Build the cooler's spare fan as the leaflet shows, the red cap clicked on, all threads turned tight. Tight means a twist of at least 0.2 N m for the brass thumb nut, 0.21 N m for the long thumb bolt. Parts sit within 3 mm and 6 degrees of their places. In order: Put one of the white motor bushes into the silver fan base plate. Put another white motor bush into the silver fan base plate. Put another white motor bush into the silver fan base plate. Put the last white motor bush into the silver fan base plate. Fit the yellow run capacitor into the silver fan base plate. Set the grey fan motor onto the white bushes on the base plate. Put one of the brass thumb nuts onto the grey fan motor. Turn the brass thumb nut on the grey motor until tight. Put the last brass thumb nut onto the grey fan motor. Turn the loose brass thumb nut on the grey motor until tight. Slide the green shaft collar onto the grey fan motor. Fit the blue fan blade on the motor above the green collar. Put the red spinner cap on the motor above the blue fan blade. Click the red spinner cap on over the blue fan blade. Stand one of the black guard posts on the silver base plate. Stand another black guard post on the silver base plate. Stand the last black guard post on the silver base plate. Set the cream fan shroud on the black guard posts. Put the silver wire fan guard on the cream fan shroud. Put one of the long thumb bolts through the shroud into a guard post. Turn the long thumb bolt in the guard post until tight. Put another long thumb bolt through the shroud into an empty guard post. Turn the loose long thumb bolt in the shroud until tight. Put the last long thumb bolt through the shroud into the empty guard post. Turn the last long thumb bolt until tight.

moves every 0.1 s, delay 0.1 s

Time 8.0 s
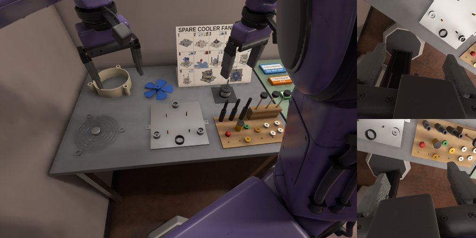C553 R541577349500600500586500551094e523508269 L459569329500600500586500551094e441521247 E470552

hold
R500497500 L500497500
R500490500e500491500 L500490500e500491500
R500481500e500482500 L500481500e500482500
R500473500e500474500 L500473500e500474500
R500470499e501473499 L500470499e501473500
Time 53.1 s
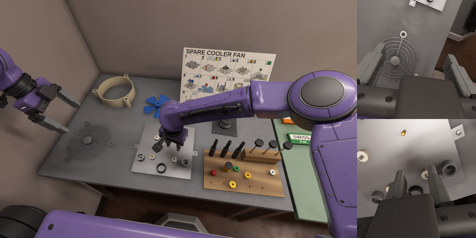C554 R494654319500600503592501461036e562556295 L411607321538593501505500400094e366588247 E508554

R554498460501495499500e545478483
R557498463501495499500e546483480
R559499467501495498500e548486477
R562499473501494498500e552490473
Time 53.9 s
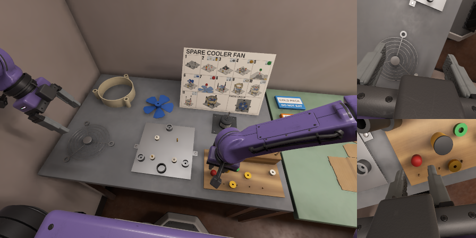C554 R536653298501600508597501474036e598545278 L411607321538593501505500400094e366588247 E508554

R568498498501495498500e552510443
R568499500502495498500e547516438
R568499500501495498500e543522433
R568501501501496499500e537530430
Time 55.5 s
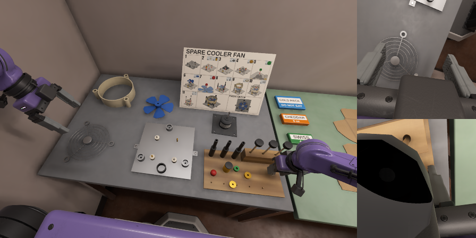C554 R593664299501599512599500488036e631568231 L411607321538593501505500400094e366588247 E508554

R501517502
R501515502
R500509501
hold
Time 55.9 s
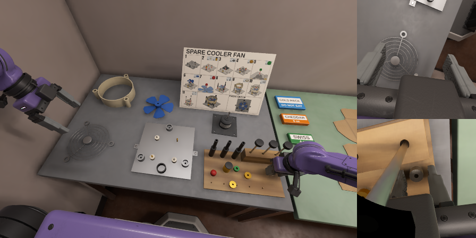C554 R593669300502599512599500488036e631565236 L411607321538593501505500400094e366588246 E508554

hold
R500500500500500500477
hold
hold
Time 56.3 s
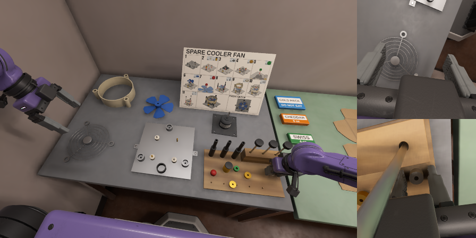C554 R593670300502599512599500488031e630565238 L411607321538593501505500400094e366588247 E508554

hold
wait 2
R499487500
R495474500e504506479
R484460499e502501482
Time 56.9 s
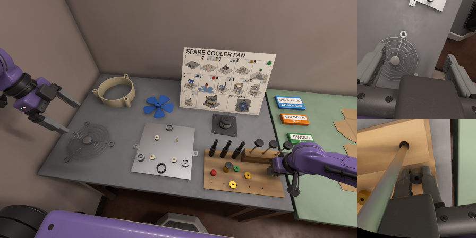C554 R593668300502599512599500488021e630565237 L411607321538593501505500400094e366588246 E508554

R471457498
R455463498
R443475498500500500500
R435489498e475461559
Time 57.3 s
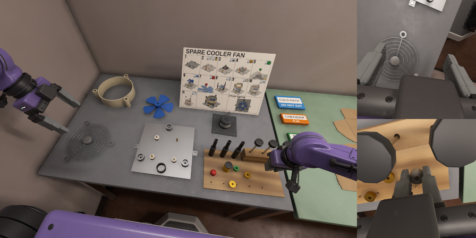C554 R582653300502599512599499488021e630562235 L411607321537593502505500400094e365588247 E508554

R432497498e469470564
R432501498e460478567
R431502500e455483565
R432503506e449489562
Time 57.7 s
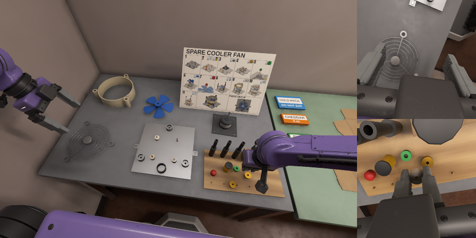C554 R558652298503599512599499488021e619549257 L411607321537593501505500400094e366588247 E508554

R432503512e446495556
R434503520e445500549
R437502527e446505542
R441502535e448510536
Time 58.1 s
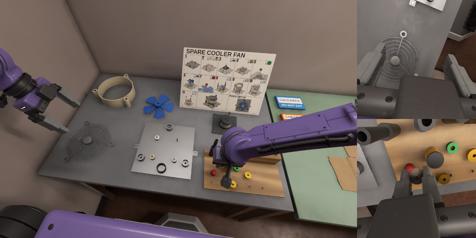C554 R535653303503599512599499488021e599545278 L411607321537593501505500400094e366588247 E508554

R445502541e452513530
R448502545e455517525
R449502547e457520522
R450503548e457522519
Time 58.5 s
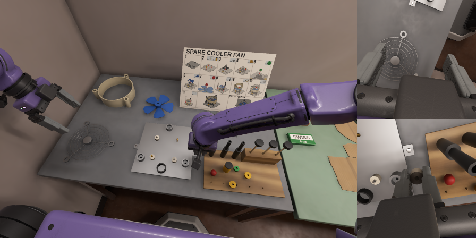C554 R515654316502599512599499488021e581549289 L411607321537593501505500400094e366588247 E508554

R452505548e456526517
R458509542e459527513
R465514534e465529510
R478518522
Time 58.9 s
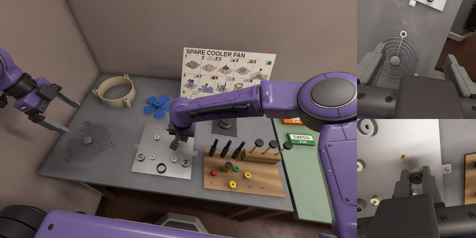C554 R499656332502599511599499488021e566558295 L411607321538593501505500400094e366588247 E508554

R490519511
R499514504
hold
hold
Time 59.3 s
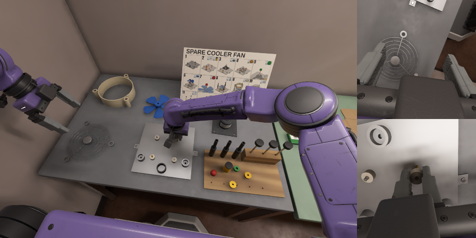C554 R495662336502599512599500488021e559565297 L411607321538593501505500400094e366588247 E508554

hold
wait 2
R500501500
R500502500
R500504500
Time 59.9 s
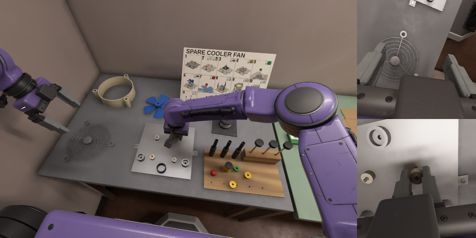C554 R495662336501599512599500488021e559565297 L411607321538593501505500400094e366588247 E508554

R500505500
R500506500
R500506500
R501506500
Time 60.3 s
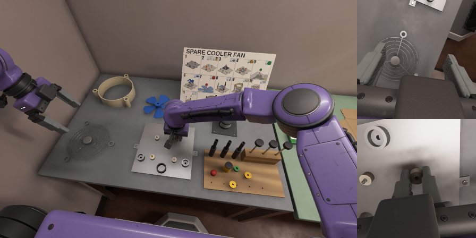C554 R495664336502599512599500488021e558566297 L411607321538593501505500400094e366588247 E508554

R500506500
R500506500
R500506500
R500506499
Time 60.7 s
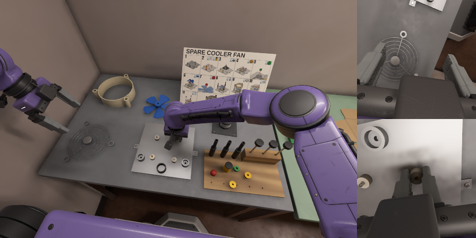C554 R495666336501599512599500488021e558567297 L411607321538593501505500400094e366588247 E508554

R500506499
R500506499
R500505500
R500505500
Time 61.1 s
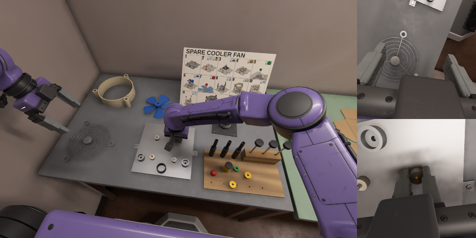C554 R495668336501599512599500488021e557568297 L411607321538593501505500400094e366588247 E508554

R500504500
R501503500
hold
hold
hold
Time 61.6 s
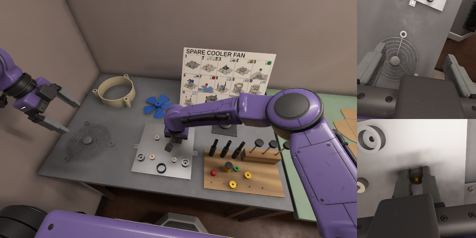C554 R495670336501599512599500488021e557569297 L411607321538593501505500400094e366588247 E508554

R500500500500500500510
hold
hold
hold
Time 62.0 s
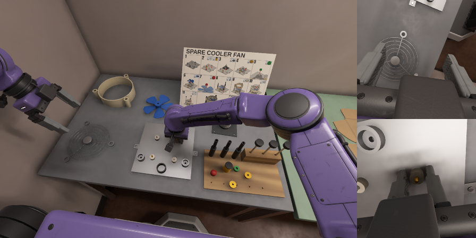C554 R495670336501599512599500488031e557569297 L411607321538593501505500400094e366588247 E508554

R500498500
R501489499e505496500
R503479496
R512472486499500500500
R522472473498500500513
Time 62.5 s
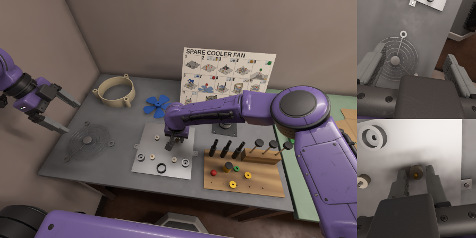C554 R495665335501599512599500488031e559568297 L411607321538593501505500400094e366588246 E508554

R532478462497500500500e537470491
R538484456496500500500e541473488
R542489455496500500500e544479486
R546491458495500500500
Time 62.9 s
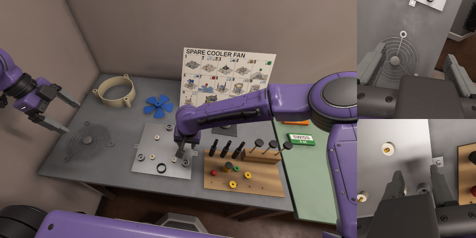C554 R507658322501600510599500488044e570557294 L411607321538593501505500400094e366588247 E508554

R549492463495500500500
R553492468495500500500e550487475
R556492474496500500500e552492471
R558493479496500500500e553496467
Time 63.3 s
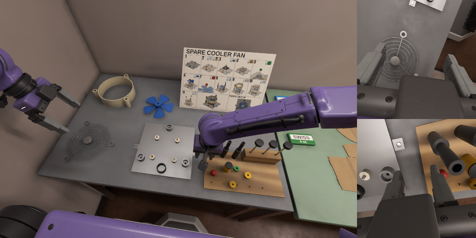C554 R524654310500600505599500488044e586550288 L411607321538593501505500400094e366588247 E508554

R554495483496500500500e547498467
R548498486e540501469
R535504490497500500500
R522509494
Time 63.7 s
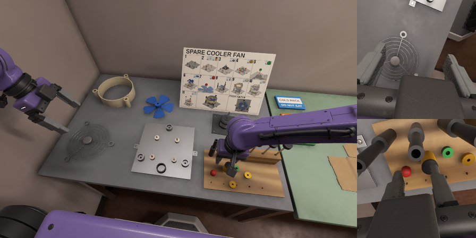C554 R542653304500600501599501488044e604550276 L411607321538593501505500400094e366588247 E508554

R511509498
hold
hold
hold
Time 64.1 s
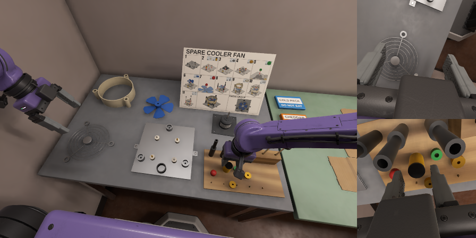C554 R547655303500600500599500488044e608551273 L411607321538593501505500400094e366588246 E508554

hold
R500511499
R499521499
R500527498
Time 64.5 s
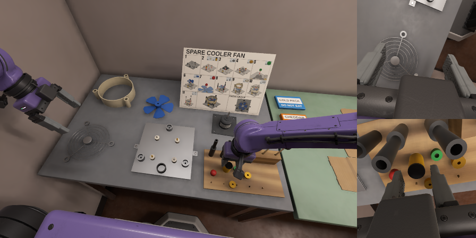C554 R547657303500600500599500488044e608552274 L411607321538593502505500400094e366588247 E508554

R500523500e496513509
R500514500e498510505
Re499505502
hold
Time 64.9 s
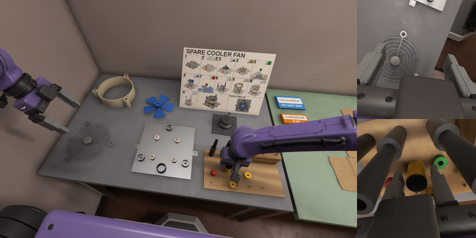C554 R547664303500600500599500488044e606556277 L411607321538593501505500400094e366588247 E508554

R500500499501500500477
hold
hold
hold
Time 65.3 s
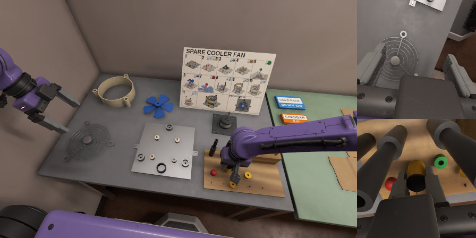C554 R546664303500600501599500488028e606556277 L411607321538593501505500400094e366588247 E508554

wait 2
R497488500
R492476500e497488497
R475468501e487482504
R458470500e473483515
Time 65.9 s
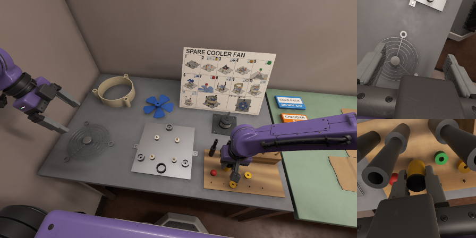C554 R545659303500600501599500488028e606554276 L411607321538593501505500400094e366588247 E508554

R442478500e457486526
R435487501499500500500e449492530
R432494501e443499530
R432498500e443503526
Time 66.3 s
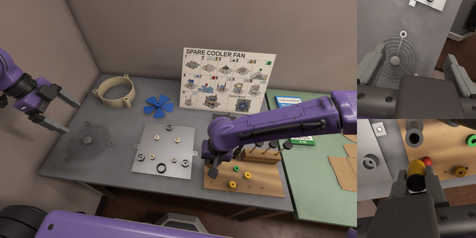C554 R525652303501600500599499488028e593549283 L411607321538593501505500400094e366588247 E508554

R432499500e443506522
R432500500e443508518
R432500501e443510514
R433502501e444513510
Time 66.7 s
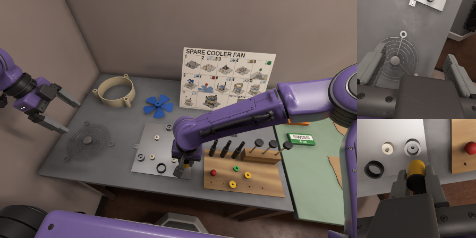C554 R501652302501600500599499488028e572550292 L411607321537593501505500400094e366588247 E508554

R441508501e449515506
R452513501e457518504
R470518501e473518503
R487518501
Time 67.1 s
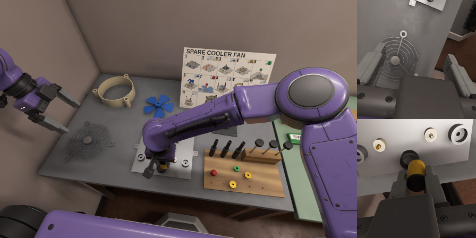C554 R481655302501600499599499488028e553555294 L411607321538593501505500400094e366588247 E508554

R498514501
hold
hold
hold
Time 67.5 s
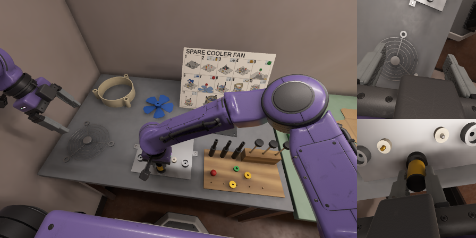C554 R478659302500600500599500488028e549559295 L411607321538593501505500400094e366588247 E508554

hold
R501501501
hold
R501503500
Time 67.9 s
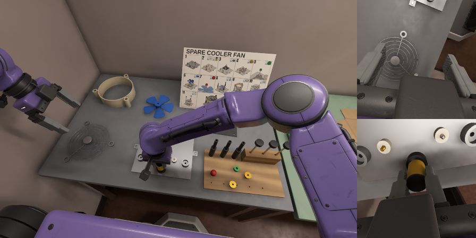C554 R479659303500600500599500488028e549559295 L411607321538593501505500400094e366588247 E508554

R501504500
R500506500
R500506500
R500505500
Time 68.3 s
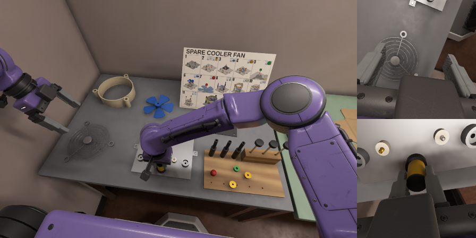C554 R479661303500600500599500488028e549560295 L411607321538593501505500400094e366588247 E508554

R500505500
R500505500
R500506499
R500505500
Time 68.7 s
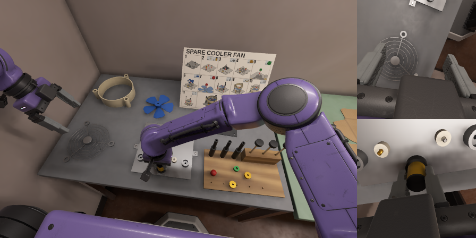C554 R479663303500600500599500488028e548561295 L411607321538593501505500400094e366588247 E508554

R500505500
hold
hold
hold
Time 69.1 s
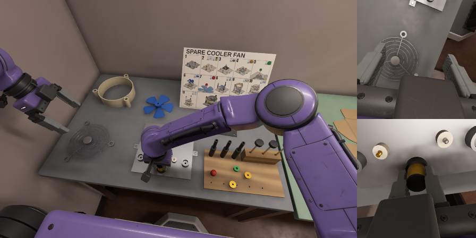C554 R479665303500600500599500488028e547562295 L411607321538593501505500400094e366588247 E508554

R501501500500500500510
hold
hold
hold
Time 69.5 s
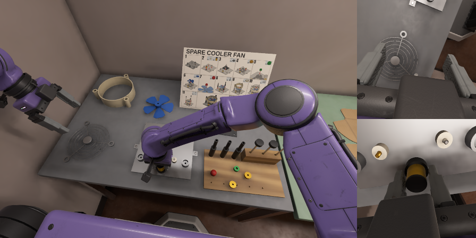C554 R479665303500600500599500488038e547562295 L411607321538593501505500400094e366588247 E508554

R500493499
R500481499e506491499
R502466502e512481497
R507453505e518474495
R516449512500500500533e526471494
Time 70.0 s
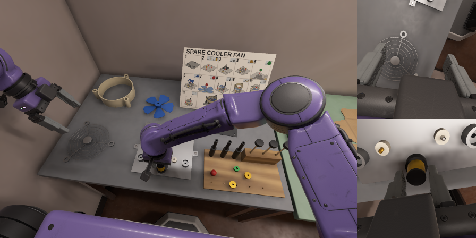C554 R479659303500600500599500488038e549559295 L411607321538593501505500400094e366588247 E508554

R528454520e535476494
R540466530e542485495
R548480536e544494495
R552489539e543500495
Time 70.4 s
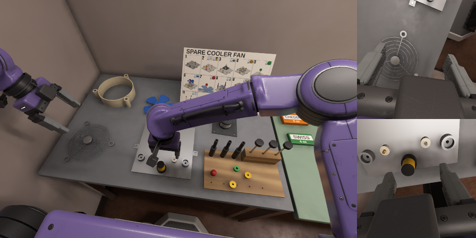C554 R487643309500600500599500488071e561550293 L411607321538593502505500400094e366588247 E508554

R553496539e540505495
R553499538e537508495
R553500539e534509494
R553500539e531509493
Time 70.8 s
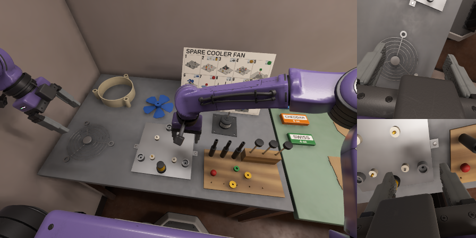C554 R506640323500600500599500488071e576551291 L411607321538593502505500400094e366588247 E508554

R554499539e527511494
R553499539
R553499539
R553500539
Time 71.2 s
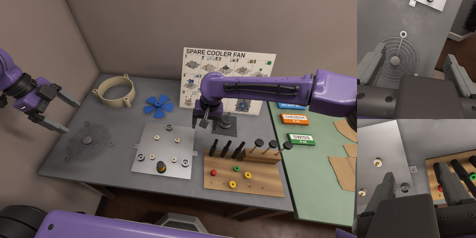C554 R524640337500600500599500488071e586555289 L411607321538593501505500400094e366588247 E508554

R553500539e514514497
R551501537
R547504534
R538506528
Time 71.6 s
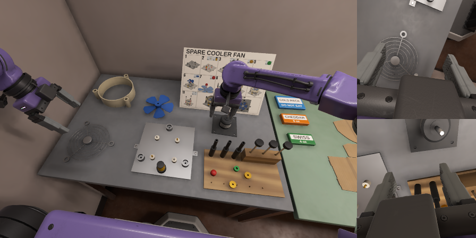C554 R543640352500600500599500488071e592560288 L411607321538593502505500400094e366588247 E508554

R525510519
R513510511
hold
hold
